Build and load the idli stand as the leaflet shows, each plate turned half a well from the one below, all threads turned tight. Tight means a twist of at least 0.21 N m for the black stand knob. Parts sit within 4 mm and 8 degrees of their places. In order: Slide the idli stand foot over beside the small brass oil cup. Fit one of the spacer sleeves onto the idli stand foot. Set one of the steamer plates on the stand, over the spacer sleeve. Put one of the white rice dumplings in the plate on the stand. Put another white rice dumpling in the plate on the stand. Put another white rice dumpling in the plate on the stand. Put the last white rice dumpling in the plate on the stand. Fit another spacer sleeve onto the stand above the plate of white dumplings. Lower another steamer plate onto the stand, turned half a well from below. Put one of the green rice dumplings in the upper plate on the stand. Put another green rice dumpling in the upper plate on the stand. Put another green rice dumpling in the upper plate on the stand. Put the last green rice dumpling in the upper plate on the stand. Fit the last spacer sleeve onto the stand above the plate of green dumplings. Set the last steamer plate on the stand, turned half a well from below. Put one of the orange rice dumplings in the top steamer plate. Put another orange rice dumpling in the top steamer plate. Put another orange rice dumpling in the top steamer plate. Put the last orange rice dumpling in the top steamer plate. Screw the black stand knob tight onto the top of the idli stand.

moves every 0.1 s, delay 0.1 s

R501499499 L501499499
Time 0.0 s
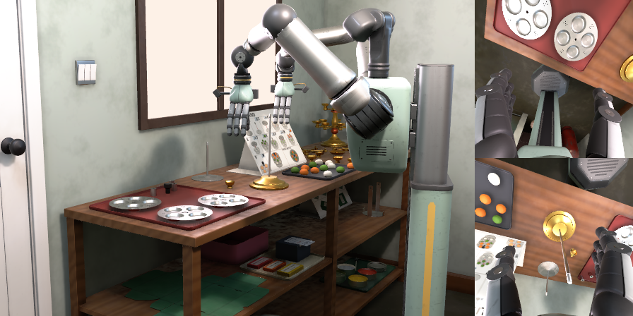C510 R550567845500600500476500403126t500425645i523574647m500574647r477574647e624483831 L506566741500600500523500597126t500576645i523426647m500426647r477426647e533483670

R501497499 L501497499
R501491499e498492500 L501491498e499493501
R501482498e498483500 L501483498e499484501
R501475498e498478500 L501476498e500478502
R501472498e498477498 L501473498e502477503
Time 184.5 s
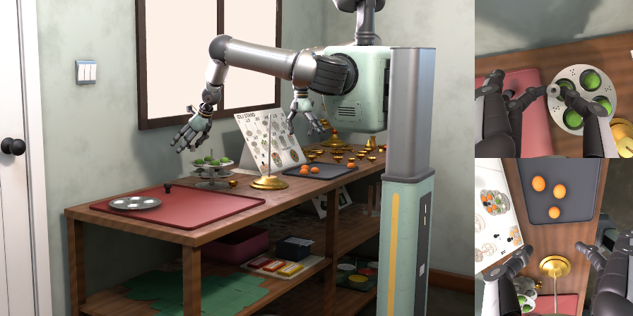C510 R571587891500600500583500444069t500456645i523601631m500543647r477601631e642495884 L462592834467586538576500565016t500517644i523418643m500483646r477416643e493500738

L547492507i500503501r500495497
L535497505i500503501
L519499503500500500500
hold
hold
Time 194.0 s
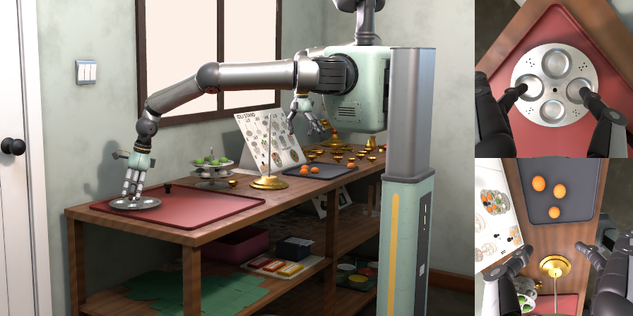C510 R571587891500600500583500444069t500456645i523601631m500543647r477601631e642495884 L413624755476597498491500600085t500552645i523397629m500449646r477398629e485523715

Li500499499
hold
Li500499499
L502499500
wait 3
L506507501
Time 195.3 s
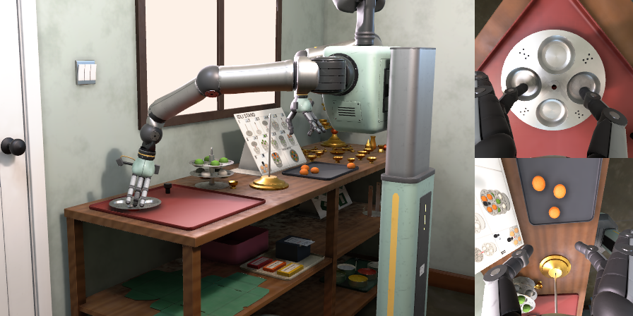C510 R571587891500600500583500444069t500456645i523601631m500543647r477601631e642495884 L416631756476597498491500600085t500552645i523399631m500449646r477398629e485526715

L529499503500497501500
L536499503500495500500
L539500504500493499500
L540500505500491499500e500496496
L540500505500490500500
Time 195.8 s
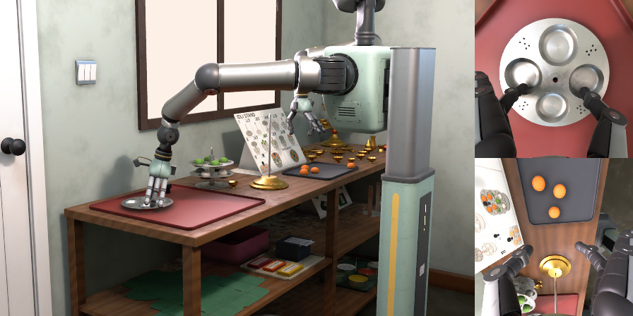C510 R571587891500600500583500444069t500456645i523601631m500543647r477601631e642495884 L432631758476597496484500599085t500552645i523399631m500449646r477398629e484523707

L539500504500490500500
L540500504500491499500
L540499504500491499500
L540500505500490500500t500501499
L539500505500490500500
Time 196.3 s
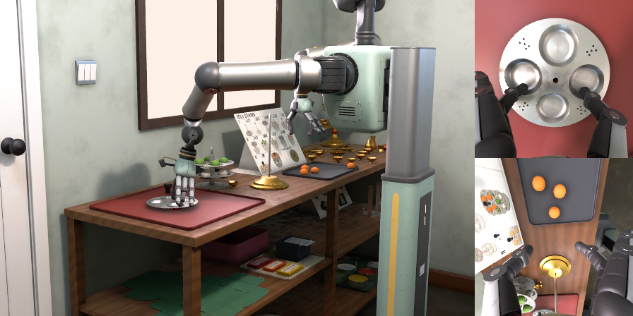C510 R571587891500600500583500444069t500456645i523601631m500543647r477601631e642494884 L455631761477597492465499593085t500552645i523399631m500449646r477398629e484523705

L539500505500491499500
L539500505500491499500t500501500
L540500504499490499500e501500518
L539499504499490500500e501492522
L539499504500490500500e502496521
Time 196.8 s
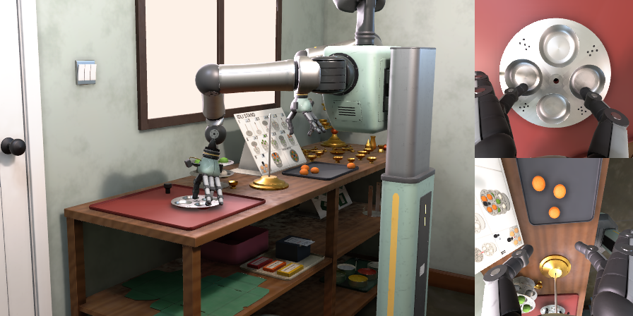C510 R571587891500600500583500444069t500456645i523601631m500543647r477601631e642495884 L476631764479597488448500586087t500553644i523399631m500449646r477398629e484523712

L537500504500491499500t500499500e502496520
L532500504500494499500e503494521
L524499502e502495515
L514499501500499500500
L505500499
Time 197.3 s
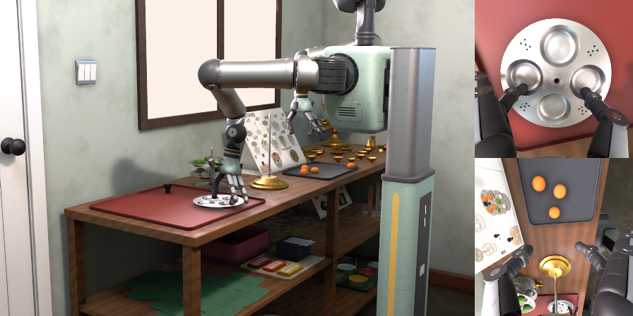C510 R571587891500600500583500444069t500456645i523601631m500543647r477601631e642494884 L492631766480597486439500579086t500553644i523399631m500449646r477398629e485521720

hold
hold
hold
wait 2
L499500499
hold
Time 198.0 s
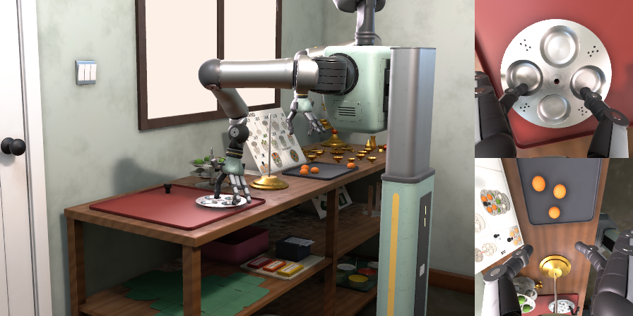C510 R571587891500600500583500444069t500456645i523601631m500543647r477601631e642495884 L493631766481597485439500579086t500553644i523399631m500449646r477398629e485521720

hold
hold
R498499484500502500500t500501500i500502498m500498500r500502498 L497486497t500496500m500504500
R495499468500503500500t500506499i500501499m500491499r500501499 L490474494501501498500t500493500m500506500
R492498453500504500500t500501500i500502498m500499500r500502498 L474473486504505494500t500490500
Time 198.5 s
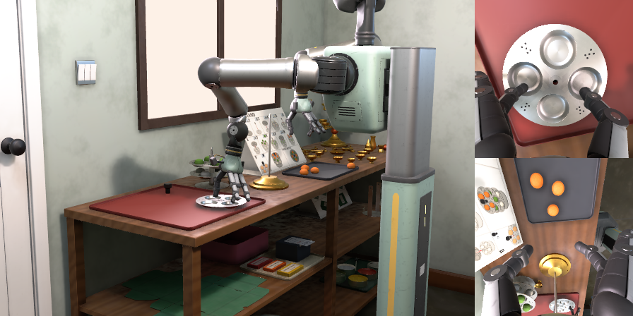C510 R571587887500600499582500442068t500456645i523600631m500542647r477600631e641495884 L491627766481597486439500579083t500551644i523399631m500451646r477398629e485520719

R490498444500506500500t500505500i500502498m500493500r500502498 L460480477507510490500m500505500
R489498440500506500500t500499500i500504497m500503500r500504496e474491496 L452485473508511488500t500499500m500505500
R489499441500506500500e470489494 L454489475508511489500t500501500
R490500441500507500500i500502498r500504496e465490493 L464498482506508492500t500499500m500503500
R490500442499507500500r500503498e461492491 L478506489503505496500t500500501m500501500
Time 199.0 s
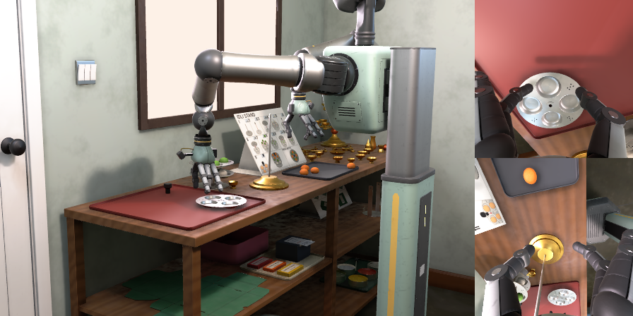C510 R565587857500600501575500434063t500459645i523602629m500539646r477600632e631491883 L470619755498600499453500588070t500546645i523399631m500458646r477398629e485513693

R489500442499506500500e456492488 L490506495t500495500i500499499m500508500r500501501
R488501443499506500500r500503497e453493484 L498502498500500500500t500499500m500501500r500499500
R484504443499506500500r500501499e448496480 Lt500497500m500504500
R480508445500507500500r500501499e444500476 Lt500499500i500497497m500497500
R474513450500507500500e444506473 Li500497497
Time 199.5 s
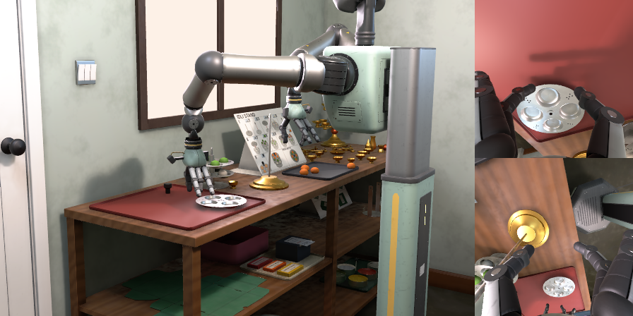C510 R557589826500600500567500426064t500458645i523602629m500540646r477602629e607486875 L466621753500600500455500589063t500543645i523400631m500462646r477397629e485515690

R469517455499506500500e446512470 L501499500
R465521458499506501500e449516468 Li500497497
R464522461500506501500e453519466
R463523461500506501500e457521464
R462523461499507501500e461522461
